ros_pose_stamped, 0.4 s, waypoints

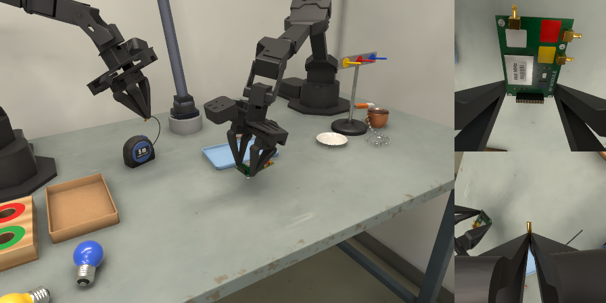R 261 -175 166, 32 33 -89, -60 -66 -45, 2. L 383 -21 56, -3 -24 -97, 99 10 -5, 44. Camera 901 -327 394, -79 41 -45, 47 88 -4
right_pose: {position: {x: 0.2610, y: -0.1754, z: 0.1663}, orientation: {x: -0.906, y: 0.353, z: -0.090, w: 0.215}}
right_gripper: {position: 0.0024}
left_pose: {position: {x: 0.3828, y: -0.0206, z: 0.0561}, orientation: {x: 0.664, y: 0.737, z: -0.099, w: 0.071}}
left_gripper: {position: 0.0439}

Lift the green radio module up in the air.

right_pose: {position: {x: 0.2610, y: -0.1752, z: 0.1664}, orientation: {x: -0.906, y: 0.354, z: -0.090, w: 0.215}}
right_gripper: {position: 0.0000}
left_pose: {position: {x: 0.3882, y: 0.0133, z: 0.0556}, orientation: {x: 0.494, y: 0.865, z: -0.055, w: 0.068}}
left_gripper: {position: 0.0339}
